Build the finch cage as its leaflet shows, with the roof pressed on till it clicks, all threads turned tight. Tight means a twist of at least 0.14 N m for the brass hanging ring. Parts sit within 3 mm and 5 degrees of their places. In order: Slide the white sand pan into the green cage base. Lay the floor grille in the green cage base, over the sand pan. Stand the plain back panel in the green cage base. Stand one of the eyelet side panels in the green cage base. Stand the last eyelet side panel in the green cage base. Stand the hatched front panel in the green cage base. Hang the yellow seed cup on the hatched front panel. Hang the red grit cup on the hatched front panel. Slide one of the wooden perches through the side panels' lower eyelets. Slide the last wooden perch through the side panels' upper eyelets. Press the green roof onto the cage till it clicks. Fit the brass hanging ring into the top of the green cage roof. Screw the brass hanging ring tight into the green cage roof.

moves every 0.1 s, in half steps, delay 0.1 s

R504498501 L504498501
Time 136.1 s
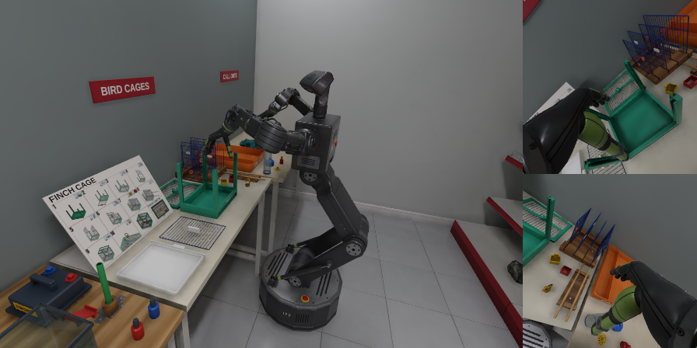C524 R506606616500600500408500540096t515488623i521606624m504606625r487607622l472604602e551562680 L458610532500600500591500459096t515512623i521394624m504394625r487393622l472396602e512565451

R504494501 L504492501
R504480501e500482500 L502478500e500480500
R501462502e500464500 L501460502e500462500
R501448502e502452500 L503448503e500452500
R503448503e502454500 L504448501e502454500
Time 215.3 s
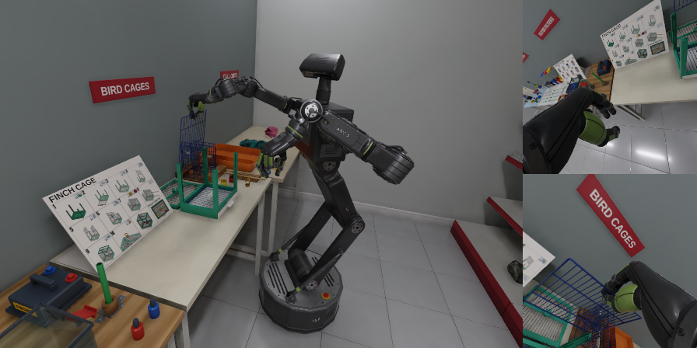C524 R429569539467589530413458526000t515541624i524551625m506552625r490543558l479542552e485542594 L514591438500600500597500524023t515472624i523435626m506434625r490460566l479462559e603576428

hold
R501502502
R503506503
R503510505
R503510505
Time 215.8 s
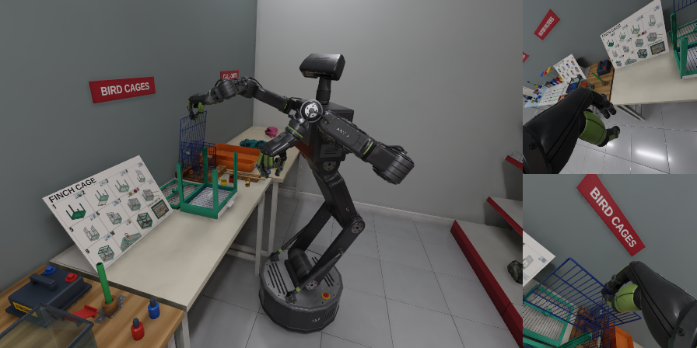C524 R429571539467589531413458526000t515541624i524551625m506552625r490543558l479542552e485543594 L514591438500600500597500524023t515472624i523435626m506434625r490460566l479462559e603576428

R501506502
hold
hold
hold
hold
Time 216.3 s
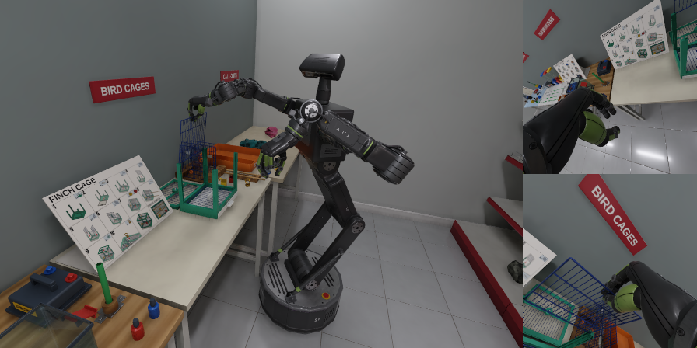C524 R429572539467589531413459526000t514541624i524551626m506552625r490543558l479542552e484544594 L514591438500600500597500524023t515472624i523435626m506434625r490460566l479462559e603576428

hold
hold
hold
R488504507497502493500
R475512511495502485500
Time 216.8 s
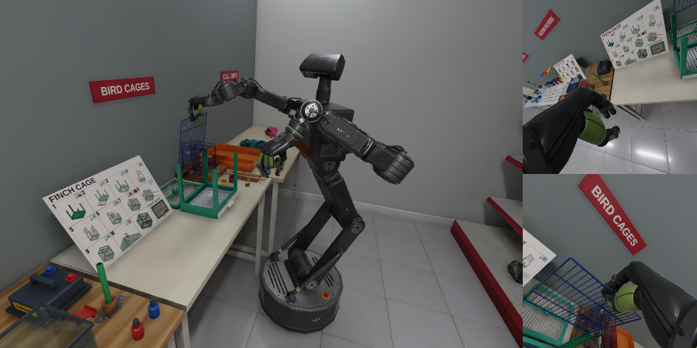C524 R429572539467589530413459526000t515541624i524551626m506552625r490543558l479542552e484544593 L514590439500600500597500524023t515472624i523435626m506434625r490460566l479462559e603576428

R473526512496500483500
R477542509497498487500e494520501
R488564507498498491500e490528500
R497580505e487540503
R501594502e487548503
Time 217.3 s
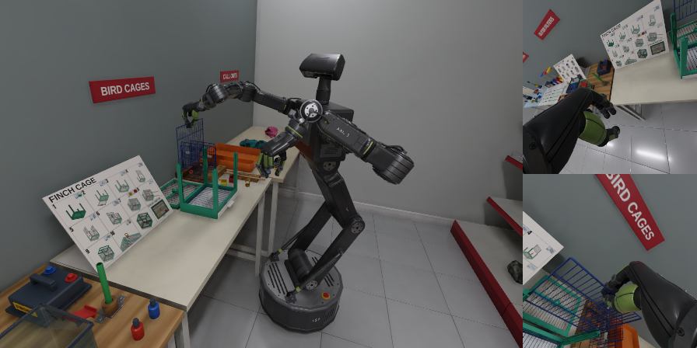C524 R423585540479594528408471527000t515541624i524551626m506552625r490543558l479542552e482551594 L514591439500600500597500524023t515472624i523435626m506434625r490460566l479462559e603576428

R504598501e488550497
R504598501e491552496
R503594503e493550494
R503580503
R504562501
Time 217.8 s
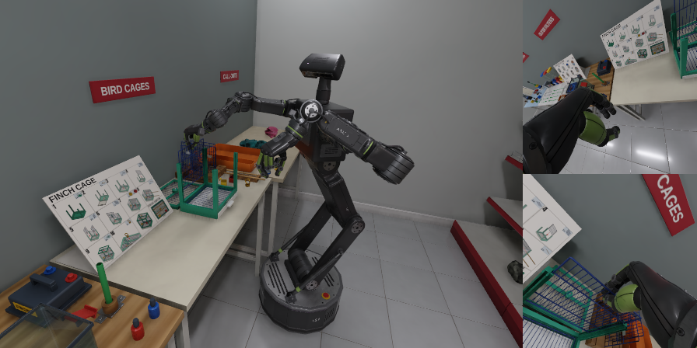C524 R423611540478594528408471527000t515542624i524551626m506552625r490543558l479542552e479564594 L514591438500600500597500524023t515472624i523435626m506434625r490460566l479462559e603576428

R504542501
R504526501
R503512503
hold
hold
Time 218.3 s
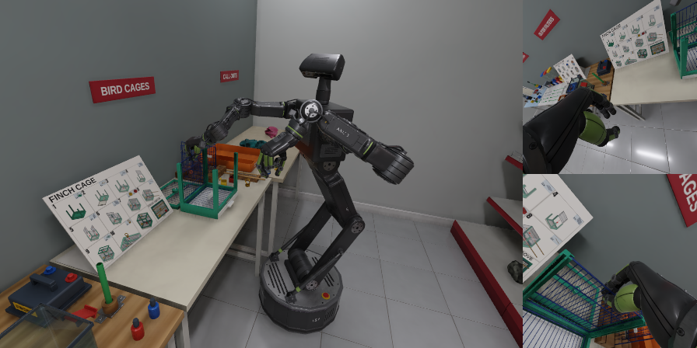C524 R424620540478594528408471527000t515542624i524551626m506552625r490543558l479542552e479568593 L514591438500600500597500524023t515472624i523435626m506434625r490460566l479462559e603576428

Rt500504499i499498499m500498499
Rt500501500i500499500m500499500
Rt500499500i500501500m500501500
Rt500497500i500503500m500503500
Rt500495500i500506500m500505500
Rt500490500i500510500m500509500r500500502l500498502
Rt500493500m500507500r500498506l500499504
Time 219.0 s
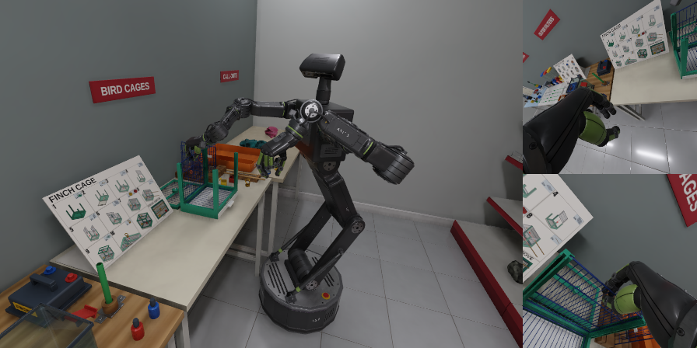C524 R424620540478594528408471527007t515536624i524558626m506558625r490543558l479541553e479568594 L514591438500600500597500524023t515472624i523435626m506434625r490460566l479462559e603576428

R501498502m500504500
Ri500501500r500500503l500500503
Rr500500502
Rr500500502l500500502
Rr500499503
Rr500499501
Rr500499501l501499501
hold
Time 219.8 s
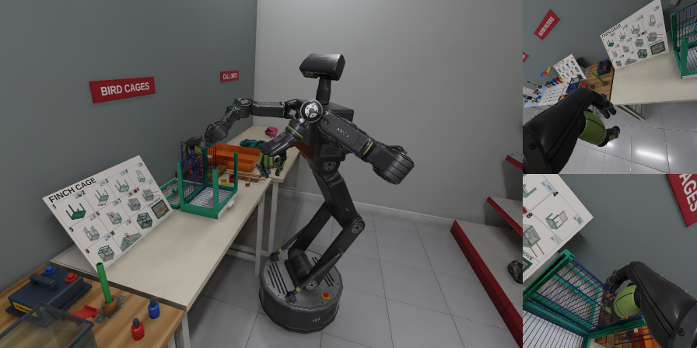C524 R424620540478594528408471527015t515532624i524562626m506562625r490540566l478540559e479568593 L514591438500600500597500524023t515472624i523435626m506434625r490460566l479462559e603576428

R501492502
R501468502
R501442504
R502430511500494500500
R503434523500486502500e499454541
R500456553498470501500
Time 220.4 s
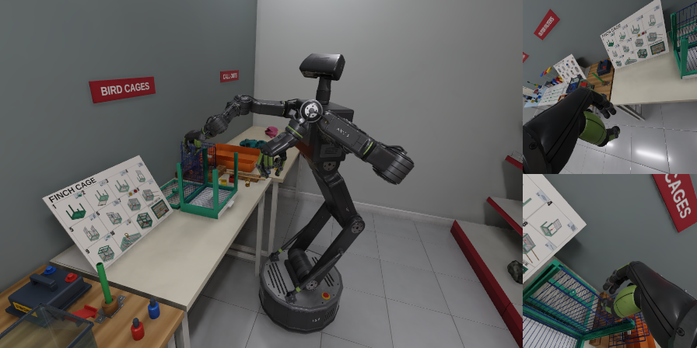C524 R424609541477594527408470524015t515532624i524562626m506562625r490540566l479539559e479561598 L514591438500600500597500524023t515472624i523435626m506434625r490460566l479462559e603576428

R499482584497456503500
R498502613495444503500
R499512629495436503500e537508700
R499518635495432503500
R502520632493432503500
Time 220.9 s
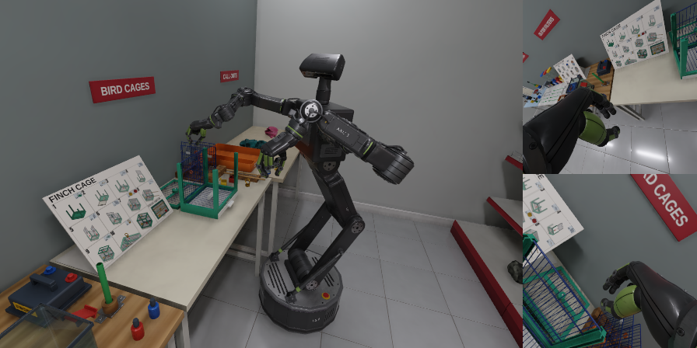C524 R422607566465593510408467481015t515532624i524562626m506562625r490540566l479539559e486560646 L514590439500600500597500524023t515472624i523435626m506434625r490460566l479462559e603576428

R502520613494440501500
R501514593496452501500
R498514580496460499500e563494564
R498514571496462499500
R497508559496468501500
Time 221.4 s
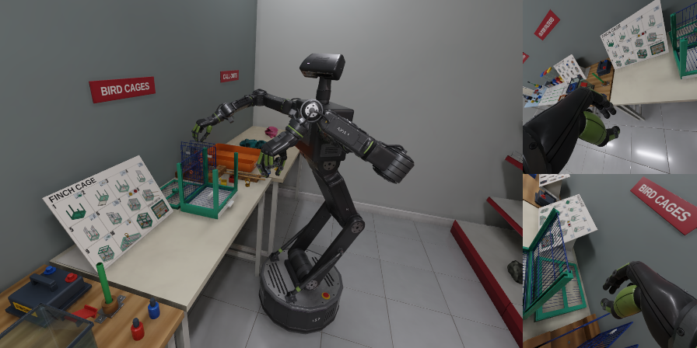C524 R422612592464593489427465442015t515532624i524562626m506562625r490540566l479539559e506563671 L514590439500600500597500524023t515472624i523435626m506434625r490460566l479462559e603576428

R499506549496476501500
R498506543498480500500
R499506541498480500500
R501506541498478500500
R501506541498478501500
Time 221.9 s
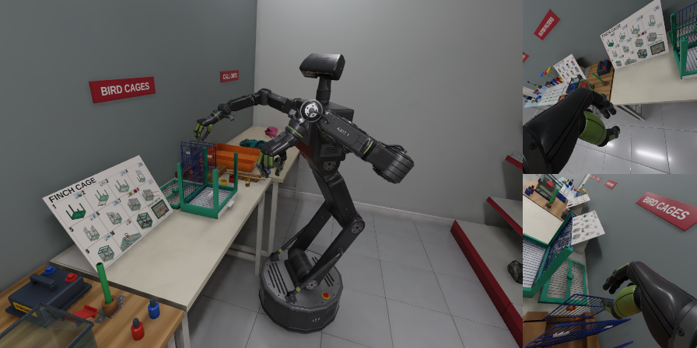C524 R421614604467592479441462429015t515532624i524562626m506562625r490540566l479539559e511567676 L514590439500600500597500524023t515472624i523435626m506434625r490460566l479462559e603576428

R501508549498474501500e506540508 Le502500500
R499512567498464500500e500546500 Le500500502
R498514586496454499500e486540489
R498512578494456501500
R498508561496466501500
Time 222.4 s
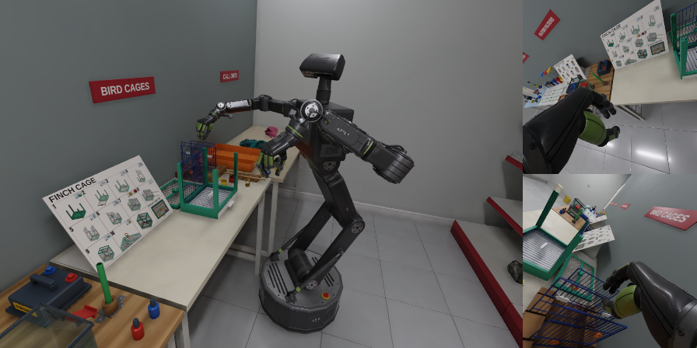C524 R420617621475591467466460415015t515532624i524562626m506562625r490540566l479539559e509577675 L514591439500600500597500524023t515472624i523435626m506434625r490460566l479462559e603576428

R500504535498480501500
R503500513
R504498501500498500500
hold
hold
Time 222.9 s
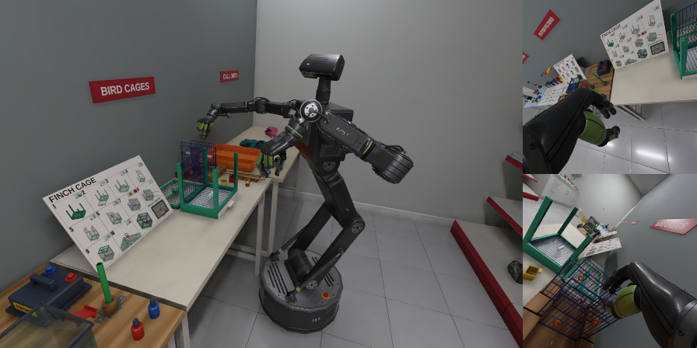C524 R420618627479590462477458412015t515532624i524562626m506562625r490540566l479539559e506578672 L514590439500600500597500524023t515472624i523435626m506434625r490460566l479462559e603576428

hold
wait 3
R502496499
hold
R502498499
hold
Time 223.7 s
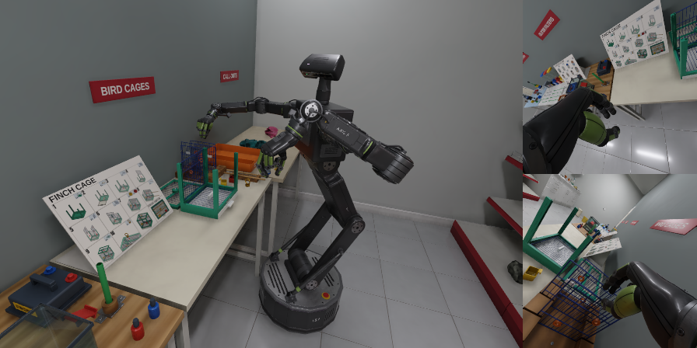C524 R420618627479590462477458412015t515532624i524562626m506562625r490540566l479539559e506578672 L514590439500600500597500524023t515472624i523435626m506434625r490460566l479462559e603576428

hold
R500510492e497514495
R498524483501500502500e496524493
R499534485e496528493
R499536494
R502534499500500500500
